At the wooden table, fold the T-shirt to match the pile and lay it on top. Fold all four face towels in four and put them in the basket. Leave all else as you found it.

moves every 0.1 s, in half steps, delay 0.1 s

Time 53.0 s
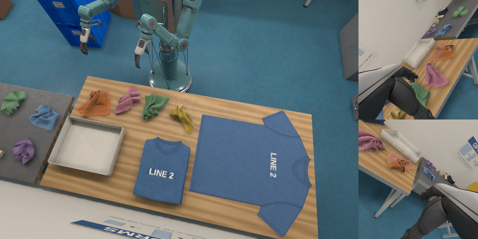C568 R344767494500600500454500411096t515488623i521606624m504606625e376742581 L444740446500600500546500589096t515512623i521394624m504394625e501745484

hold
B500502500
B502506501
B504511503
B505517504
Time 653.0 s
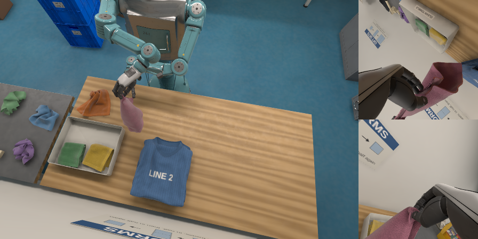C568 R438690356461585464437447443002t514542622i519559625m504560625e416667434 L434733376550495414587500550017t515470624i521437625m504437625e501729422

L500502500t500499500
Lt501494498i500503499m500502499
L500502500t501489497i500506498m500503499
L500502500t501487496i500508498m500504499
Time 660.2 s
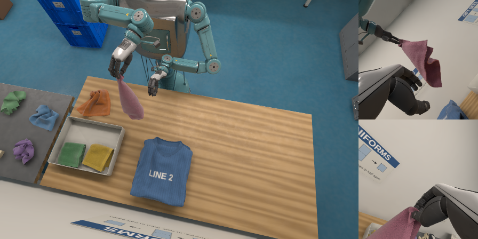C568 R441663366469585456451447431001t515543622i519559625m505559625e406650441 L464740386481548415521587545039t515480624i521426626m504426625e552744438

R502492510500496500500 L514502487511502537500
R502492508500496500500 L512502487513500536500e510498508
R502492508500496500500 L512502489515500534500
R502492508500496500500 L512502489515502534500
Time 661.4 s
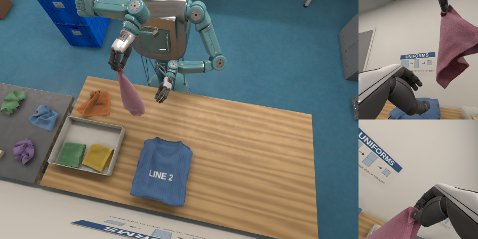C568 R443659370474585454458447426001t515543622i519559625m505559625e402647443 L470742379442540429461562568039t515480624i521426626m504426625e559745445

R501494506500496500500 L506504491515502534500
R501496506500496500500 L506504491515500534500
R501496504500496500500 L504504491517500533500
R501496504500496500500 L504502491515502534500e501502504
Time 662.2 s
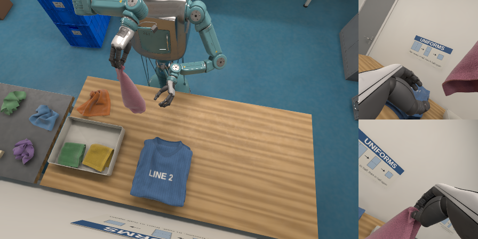C568 R443657372476585453462447424001t515543622i519559625m505559625e399646444 L471742375425521437441520578039t515480624i521426626m504426625e559748449

R501496504500496500500 L500502488513504534500e489518525
R501496504 L499502484502510532500e487524535
R501498506500498500500 L497502484492516530500e486526542
R501498504500498500500 L495502483487518529500e476530543
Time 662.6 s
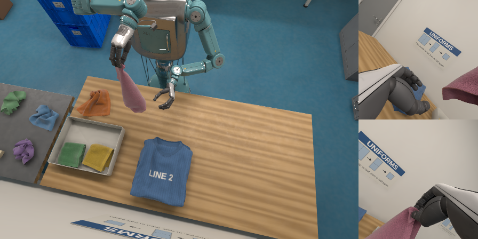C568 R444656373477585452464447423001t515543622i519559625m505559625e398645444 L471742373419506442442499581039t515480624i521426626m504426625e557751454

R501496504500496500500 L490502482485520527500e446544558
R501496504 L487500478485520527500e403556574
R501498504500498500500 L489502478485520527500e362554576
R501498504500498500500 L487504478487518527500e344534557
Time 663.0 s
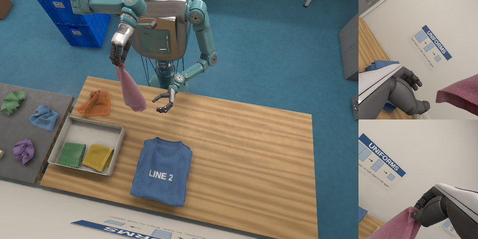C568 R444655374478585452466447422001t515543622i519559625m505559625e397645445 L469741369413483455455497589039t515480624i521426626m504426625e545760465

R501498504 L486506480489518529500e360512524
R500498502500498500500 L484500481487518527500e401498493
R500498502 L484496483486516523500e442492473
R502498502500498500500 L487496486491512518500e472492471
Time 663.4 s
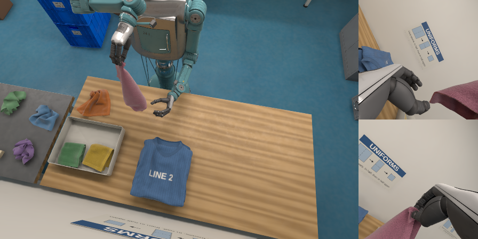C568 R444655375479585451467447422001t515543622i519559625m505559625e397645445 L466741365413462469468497595039t515480624i521426626m504426625e518764471

L492496491494508511500e487494478
L497498495497504507500e494496489
hold
L500500500500500500500
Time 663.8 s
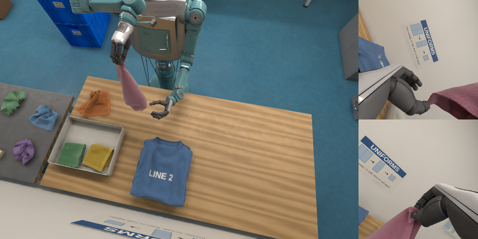C568 R444655375479585451467447422001t515543622i519559625m505559625e396645445 L464740363415452477474500597039t515480624i521426626m504426625e514763467

hold
hold
hold
hold
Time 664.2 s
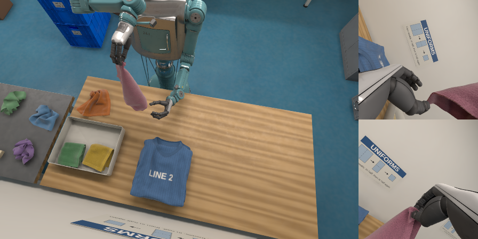C568 R444655375479585451467447422001t515543622i519559625m505559625e396645445 L464740363415452477474500597039t515480624i521426626m504426625e514762467

hold
hold
hold
hold
hold
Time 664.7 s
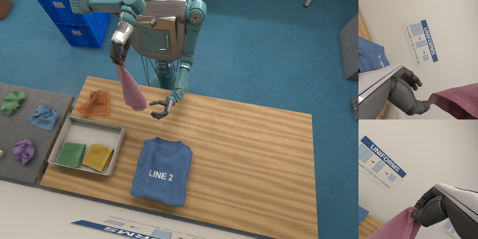C568 R444655375479585451467447422001t515543622i519559625m505559625e396645445 L464740363415452477474500597039t515480624i521426626m504426625e514763467

hold
hold
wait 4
L493496497
L485490495t500499500i500501500m500501500e500498492
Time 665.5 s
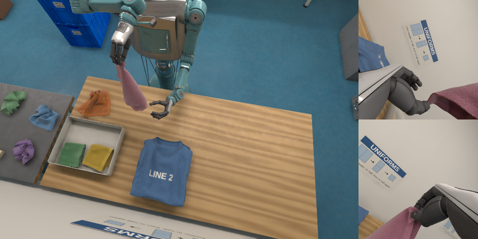C568 R444655375479585451467447422001t515543622i519559625m505559625e396645445 L464740363415452477474500597039t515480624i521426626m504426625e514763467

L476484492e501498485
L471482489e498496482
L467480488t500499500i500501500m500501500e496494480
L467480488i500501500e496494480
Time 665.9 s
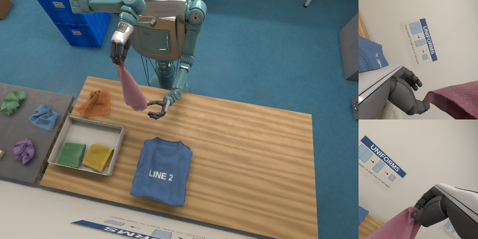C568 R444655375479585451467447422001t515543622i519559625m505559625e396645445 L460738361415452477474500597038t515480624i521427626m504427625e513762464

L471482489t500495499i500504499m500502499e496494480
L476484491t500498500i500501500m500502500e497494484
L480488494500498498500t500496500i500503500e498494488
L487492496t500501500i500499500e498496492
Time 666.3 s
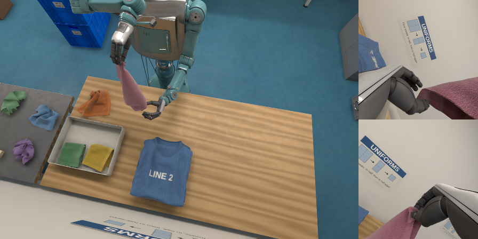C568 R444655375479585451467447422001t515543622i519559625m505559625e396645445 L453734359415452477474500597033t515477624i521430625m504428625e512761460

L493496497500500500500t500501500
hold
L500498500
hold
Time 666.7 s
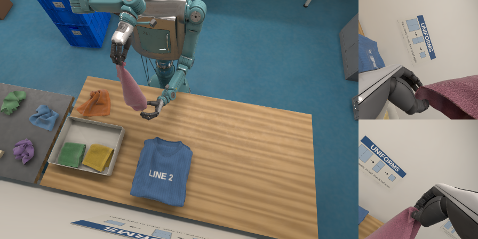C568 R444655375479585451467447422001t515543622i519559625m505559625e396645445 L452733358415452477474500596033t515477624i521429625m504429625e512760458

Lt500498500i500502500m500503500
Lt500496500m500502500
Lt501486497i499508498m500505498
Lt500499500i500501500m500501500
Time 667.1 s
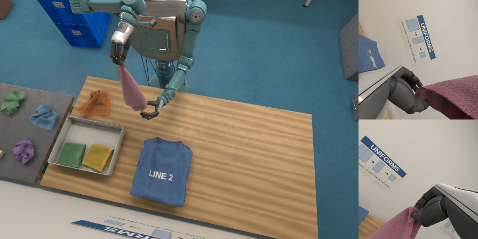C568 R444655375479585451467447422001t515543622i519559625m505559625e396645445 L452732358415452477474500596029t515475624i521430625m504431625e512760459

Lt501491498i500506499m500504499
Lt500504501i500498501m500500501
Lt500498500i500501500m500501500
Lt501487497i500508498m500505499
Lt500500501i500503501m500503500
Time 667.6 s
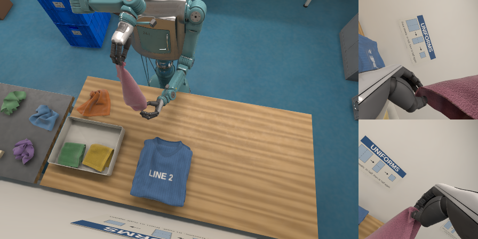C568 R444655375479585451467447422001t515543622i519559625m505559625e396645445 L452732358415452477474500596021t515470623i521434625m504434625e512760459

hold
Lt499503501i500498501
Lt500491498i500505498m500503499
Lt500500501i500503500m500502501
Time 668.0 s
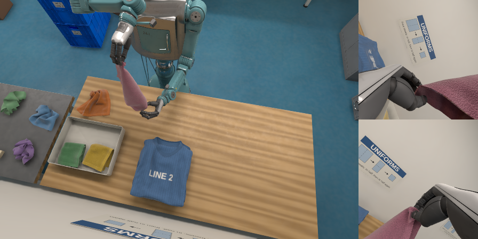C568 R444655375479585451467447422001t515543622i519559625m505559625e396645445 L452732358415452477474500596016t515468624i521437625m504437625e512760459

Lt500501500i500501500m501500500
Lt501492497i500507498m500503499
Lt500499500i500501500m500501500
Lt501490497i500506498m500504499
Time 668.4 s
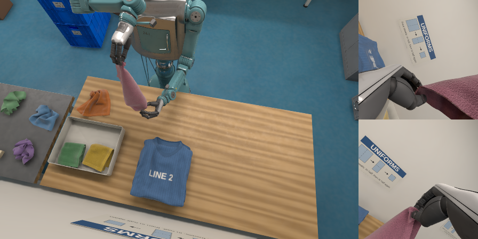C568 R444655375479585451467447422001t515543622i519559625m505559625e396645445 L452732358415452477474500596009t516464623i521441624m504438625e512760459

Lt501485495i499509497m500506498
Lt502479491i499514495m500508497
Lt504473486i499518492m500509496
Lt504473485i499520491m501509496
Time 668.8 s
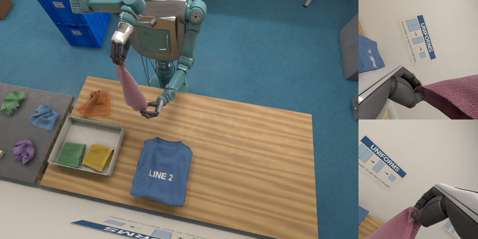C568 R444655375479585451467447422001t515543622i519559625m505559625e396645445 L452732358415452477474500596000t516457622i521444624m504444623e512760459

Lt504472484i498520490
Lm501508497
Lt504473485
Li500521490
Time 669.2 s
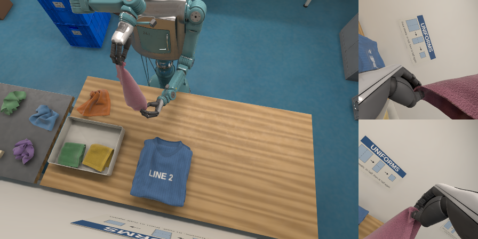C568 R444655375479585451467447422001t515543622i519559625m505559625e396645445 L452732358415452477474500596000t515455621i520445624m504446623e512760459

Lt505472485
hold
Lm500508496
Lt505472484i499522489m500509496
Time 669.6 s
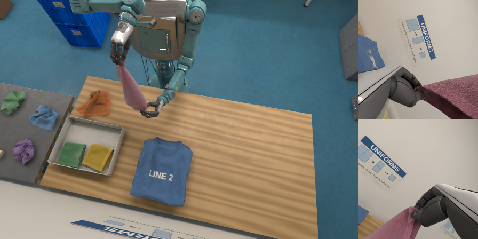C568 R444655375479585451467447422001t515543622i519559625m505559625e396645445 L452732358415452477474500596000t515455622i520445624m504446623e512760459

hold
hold
Lt504471484m502509496
hold
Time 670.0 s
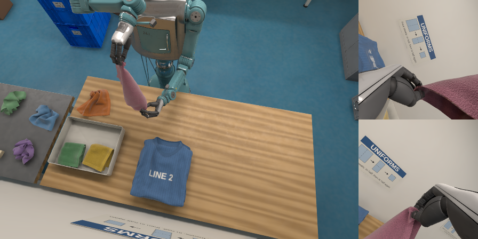C568 R444655375479585451467447422001t515543622i519559625m505559625e396645445 L452732358415452477474500596000t516455622i522445624m503447623e512760459

hold
R484504503497496496500 L504494501503498493500i497523489
R469510506493492495500 L509486502504494487500m500510495
R449516508488490492500 L513478506506490480500
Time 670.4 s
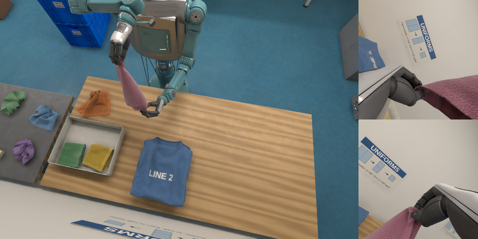C568 R442655375481584450468446422001t515543622i519559625m505559625e394645445 L453732358414455475472500596000t516455622i522445625m505446624e513760459

R439518510486486489500 L516470509509488474500
R435522511485484487500e399532524 L516468511511488471500t504470483
R439522510486486489500 L516470511511488471500e586480461
R445522509486486489500 L514472509510488469500i498524488e571474457
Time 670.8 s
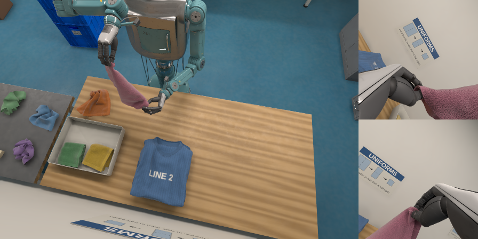C568 R430659377494579440471440425001t515543622i519559625m505559625e375651448 L455726360410473465464499593000t516455622i522445625m503447624e528760456

R453524507487486488500 L512476508508490470500e559472458
R458522506490490490500 L509480506498492472500e544474465
R464520505492494489500 L509482506486496472500
R468520504494496489500 L509482504480498471500i499524488
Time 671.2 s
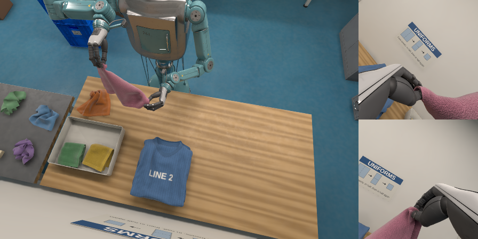C568 R421664378505574433472436428001t515543622i519559625m505559625e359659454 L458722362409494458458506591000t515455622i520444625m503447624e541754447

R468520504496498489500 L509484504480498471500
R470518504496498491500 L507482505480498473500
R472518503494496491500 L507484505482498473500
R473518505494496489500 L507486505482498473500
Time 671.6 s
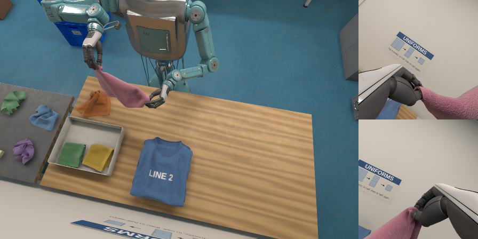C568 R415668379512570430469436430001t515543622i519559625m505559625e352666459 L459719362410506457460527588000t515455622i521444625m503447624e547750444

R472520503494498489500 L507488505480498471500
R474520503494498491500 L505486505480498471500e529472480
R476520503494496491500 L507486505480498473500
R478520502494496489500 L505488505480500473500
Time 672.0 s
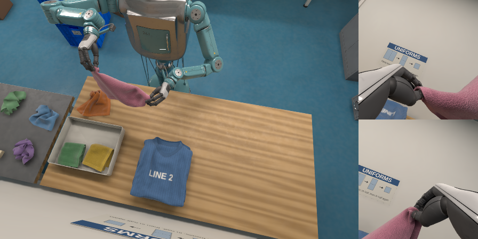C568 R409672380519566427466435432001t515543622i519559625m505559625e346672464 L461717363413519454466547582000t515455622i521444625m503447624e553745440

R478520502494498489500e478522525 L503488505482500471500
R478520502494498489500e483516526 L503488505482498471500
R480522504494496491500e483524526 L505488505480498473500
R482522503494496491500e484524524 L503488505480498473500
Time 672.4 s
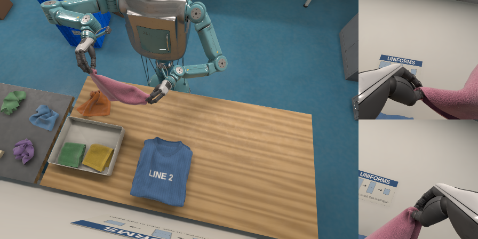C568 R405676380525561425462435434001t515543622i519559625m505559625e341677469 L462715364419529449477563574000t515454622i521444625m503447624e557740437

R482522503494496489500e486526523 L503486505480498473500
R482524503494496489500 L501488506482498471500
R484524503494496489500 L501488506482498471500
R484526503494498491500 L501488506482498473500
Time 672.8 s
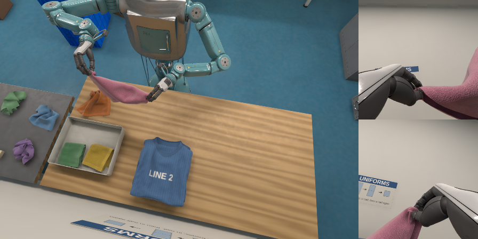C568 R402681381532556423459435436001t515543622i519559625m505559625e338683474 L463712365427538443490577564000t516454622i521444625m503447624e561734434

R484528503496498489500 L501488506482498473500
R486530503501500484500 L500486508487498476500
R486532503508500476500 L498484509492498479500
R486536503511502471500 L500484508497498482500e506464480
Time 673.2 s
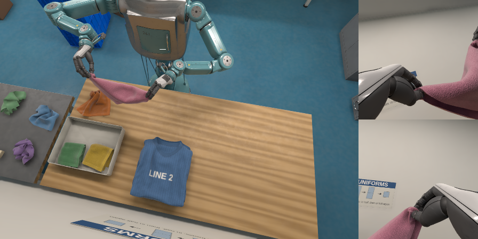C568 R399686381538551423453439436001t515543622i519559625m505559625e336688479 L463710367435544438504583555000t516454622i521444625m503447624e563729431

R484538503512504469500 L500482508498498482500
R487538505514504469500 L500484508498498482500
R487542505514502469500 L498484509498498482500
R487546505512502469500 L498482509499498484500
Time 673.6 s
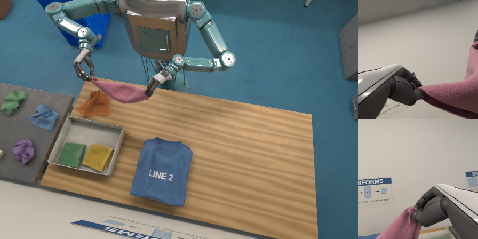C568 R396694382548548427440457432001t515543622i519559625m505559625e334691482 L463707368443551436514583553000t516454622i521444625m503447624e564722427

R489548504512502469500e495510517 L498482509498498482500
R489550506515504471500 L498482509498496482500
R491550506515504471500 L497484507500496482500
R493554505514502469500 L496484509501498484500
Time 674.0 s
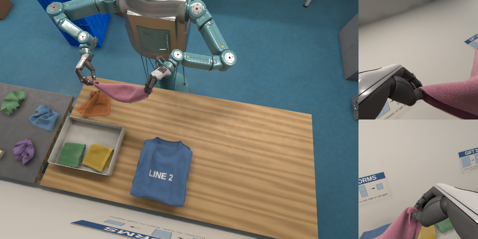C568 R394705384557544430431478431001t514543622i519559625m505559625e333694485 L463703370451557434524581553000t516454622i521444625m503447624e563716423

R495554505513502471500 L496482509498498482500
R499556504509500476500 L496484509502498481500
R503558504505496483500t506531483 L493484507508498480500
R513564502502492487500 L491482506512498479500
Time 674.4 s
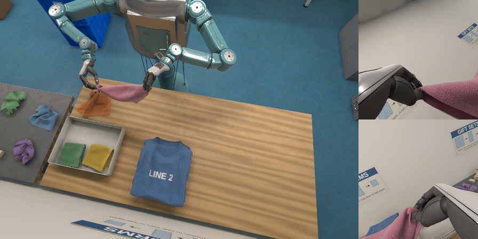C568 R394716385565537433429498430001t514543622i519558625m505560625e333698488 L463700372460564434533577555000t516454622i521444625m503447624e561710420

R523566502498490492500 L487482507514498477500
R533570500495488495500 L483484507516498476500e466448472
R538572499495490497500e516558491 L481484508516498478500
R540568498497490496500m500487494e521568494 L481486508516498478500
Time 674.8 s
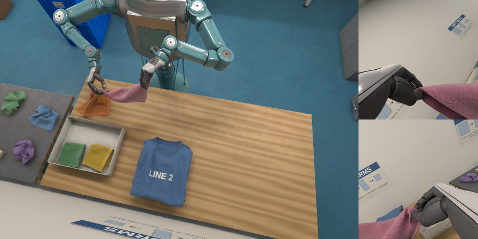C568 R399730385571532438434500425001t514542622i519558625m505559625e335706487 L460697373473576441544564563000t516454622i521444625m503447624e555701414

R536558499497492496500e524570499 L483488507513498481500
R528546498497494496500e523560502 L487492507509500486500
R520532498497496496500e519544504 L493494504506500491500
R510516498e511524502 L496496501
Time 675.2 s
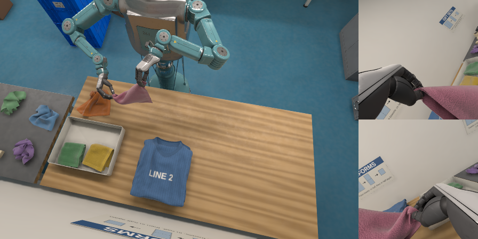C568 R407742384575529441438500421001t514542622i519558625m505559625e339720487 L457695375483583448551553568000t516454622i521444625m503447624e548693410

R504506499
hold
hold
hold
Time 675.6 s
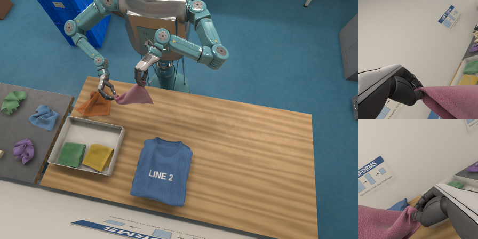C568 R407743384576528441439500421001t514542622i519558625m505559625e341723487 L457695375484584448551552568000t516454622i521444625m503447624e546692410

hold
hold
L500500500502500500500
hold
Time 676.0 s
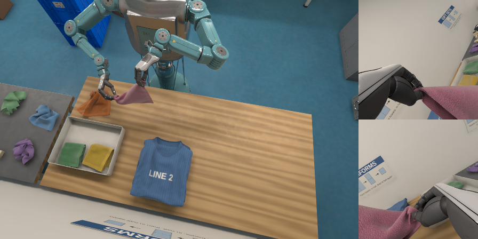C568 R407743384576528441439500421001t514542622i519558625m505559625e341723487 L457695375484584448551552568000t516454622i521444625m503447624e546692410

hold
hold
hold
Rt506531483
R498500500t505523489i501483493m500490496 L500500500500498498500
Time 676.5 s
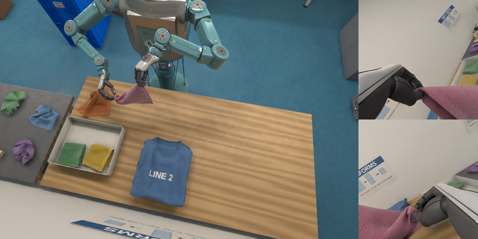C568 R407743384576528441439500421001t514542622i519558625m505559625e341723487 L457695375484584449551551569000t516454622i521444625m503447624e546692410

R495498503t502502498i502497498m499500499 L498498500499492494500
R491498506t501493501i502501500m499501500 L496496501498488490500
R487496507t501485502i502508501m499507500e497500517 L496496501497486486500
R485494509t501489502i501504501m500503500e498502519 L498494500497486486500
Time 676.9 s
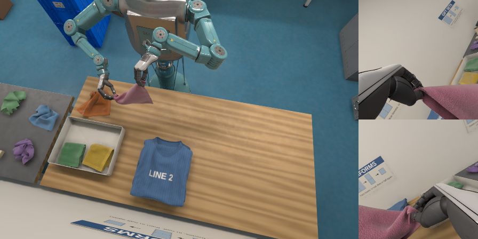C568 R406743385576528441439500421005t515540623i521559625m504560625e340722488 L457695375489585448550550571000t516454622i521444625m503447624e543690409

R488494511t501487501i500508500m500507500e496500519 L498494502499486486500
R490496512t500489500i500510500m500509500e497500515 L496496501499486486500
R496496511500502500500t500489500i500512500m500512500e499504515 L496496501499486486500
R500496512498504498500e503510514 L496496501499486486500
